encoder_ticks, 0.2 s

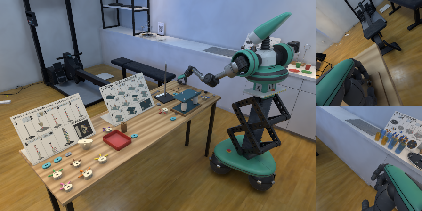R joints 116 78 -118 116 -134 63 -71, 547 -363 169, 27 22 -94, 64 -77 1, 34, tips 16 13 110, 15 80 110, 6 44 74, -10 40 66, -21 39 60. L joints 52 19 -28 57 7 -63 45, 689 290 4, 0 1 -100, -88 -47 0, 11, tips 17 -28 107, 17 -66 108, 7 -44 74, -10 -40 66, -21 -39 59. Torso joints 213. Base. Camera -1009 1512 940, 76 -43 -49, -49 -87 1
3362,2937,704,3362,522,2760,1239,34,16,13,110,15,80,110,6,44,74,-10,40,66,-21,39,60,2635,2266,1725,2698,2124,1326,2561,11,17,-28,107,17,-66,108,7,-44,74,-10,-40,66,-21,-39,59,213,0,0,2048

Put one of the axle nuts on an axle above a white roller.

3362,2937,704,3362,522,2760,1239,34,16,13,110,15,80,110,6,44,75,-10,40,65,-21,39,59,2635,2265,1724,2695,2123,1329,2562,7,17,-33,107,18,-61,108,7,-44,74,-10,-40,66,-21,-39,59,213,0,0,2048
